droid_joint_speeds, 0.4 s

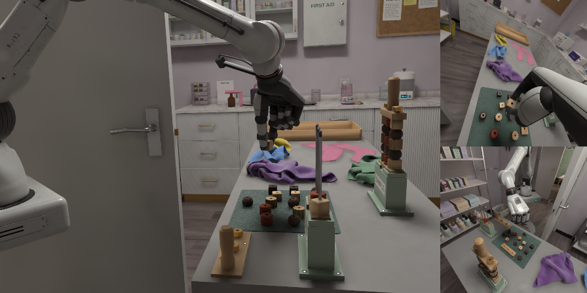R joints 34 32 85 27 59 -86, 679 -247 991, -4 14 -99, 97 25 0, 9, tips 21 45 176, 22 86 178, 10 63 90, -14 59 80, -31 59 73. Torso joints 526. Base. Camera -71 -904 1187, 65 74 -20, 74 -67 -5

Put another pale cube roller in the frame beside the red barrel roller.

[0.24, -0.22, -0.08, -0.23, 0.14, 0.36, 1.00, 0.000, 0.000, 0.000, 0.000, 0.000, 0.000, 0.000, 0.003, -0.001, 0.000, 0.000, 0.000, -0.001, 0.003, -0.001, 0.000, 0.000, 0.000, 0.000]
